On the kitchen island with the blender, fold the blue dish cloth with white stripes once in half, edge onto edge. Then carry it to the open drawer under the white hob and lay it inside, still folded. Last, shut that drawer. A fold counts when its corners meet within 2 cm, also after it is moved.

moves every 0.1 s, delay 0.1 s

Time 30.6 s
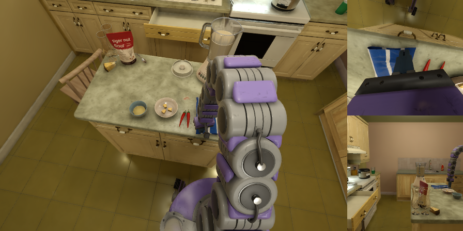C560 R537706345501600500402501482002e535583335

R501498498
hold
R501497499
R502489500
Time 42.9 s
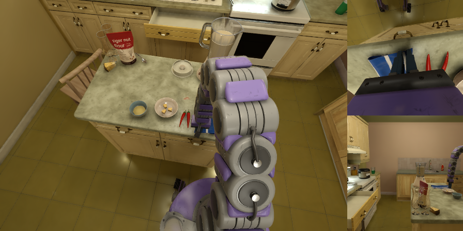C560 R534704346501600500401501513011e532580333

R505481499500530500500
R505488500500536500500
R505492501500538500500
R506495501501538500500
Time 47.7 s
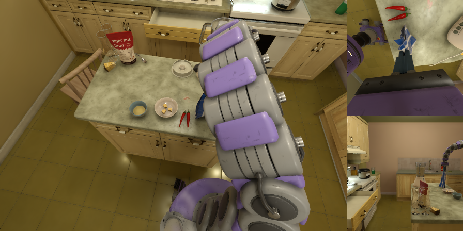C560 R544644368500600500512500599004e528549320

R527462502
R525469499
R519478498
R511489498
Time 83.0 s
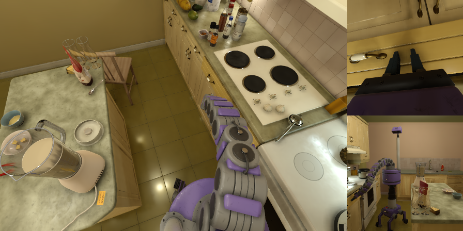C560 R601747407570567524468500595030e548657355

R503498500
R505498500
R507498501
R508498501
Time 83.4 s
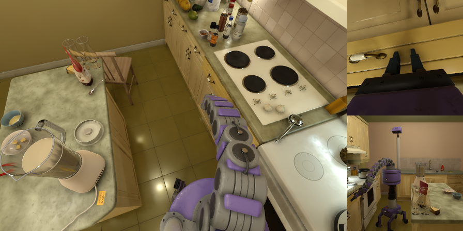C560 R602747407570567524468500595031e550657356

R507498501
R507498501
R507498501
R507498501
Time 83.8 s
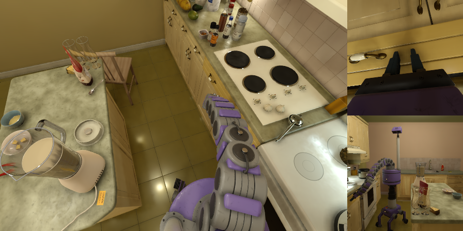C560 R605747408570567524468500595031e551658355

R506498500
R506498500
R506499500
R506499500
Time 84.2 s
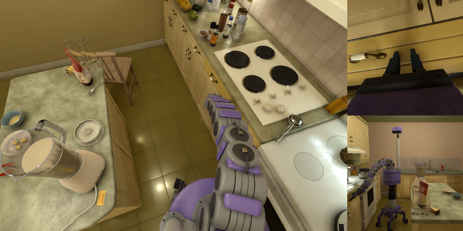C560 R607747409570567524468500595030e553659355

R505498500
R505498500
R507498501
R510498502
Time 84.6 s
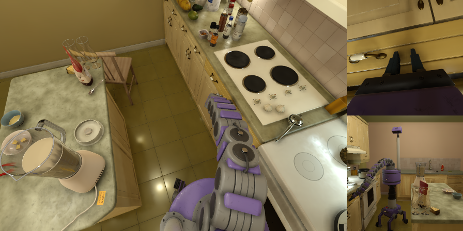C560 R608747409570567524468500595031e554659355

R501499499500500500500
hold
R501499498
hold
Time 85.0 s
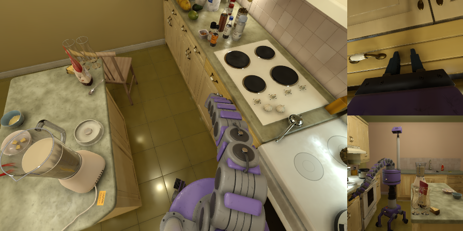C560 R608747409570567524468500595030e554659355

R502498498
hold
R500497498
R492493495501500499500
R480488491501500499540
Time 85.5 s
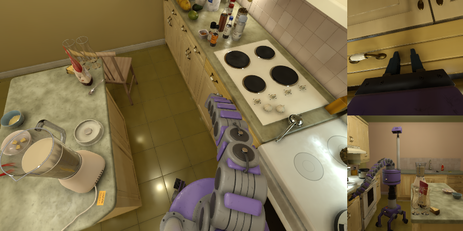C560 R608747409570567524468500595030e552657355

R469483488500500500540
R463480486500500500540
R461480485499500500540
R464481485499501500540
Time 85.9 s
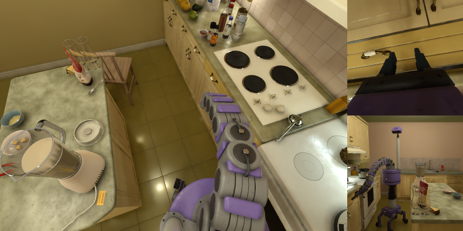C560 R593740404570567525467499594059e542645356

R471485489
R479489491500500500500
R489495495
hold
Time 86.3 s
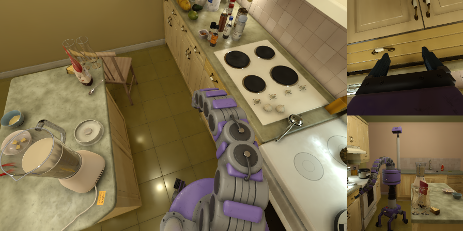C560 R582735400570567525467499594094e534639355

hold
hold
hold
R500498499
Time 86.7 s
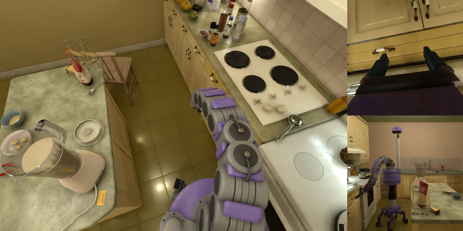C560 R582735400570567525467500595094e534640355

hold
hold
hold
hold
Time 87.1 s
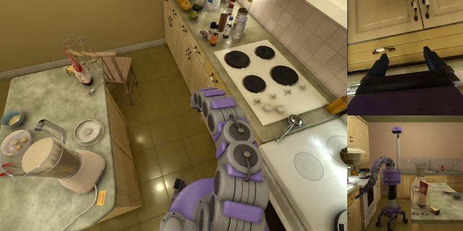C560 R582735400570567524467500595094e534639355

hold
hold
hold
hold
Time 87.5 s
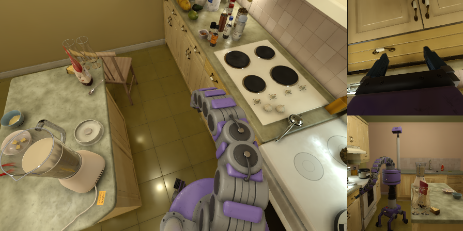C560 R582735400570567524467500595094e534639355

done
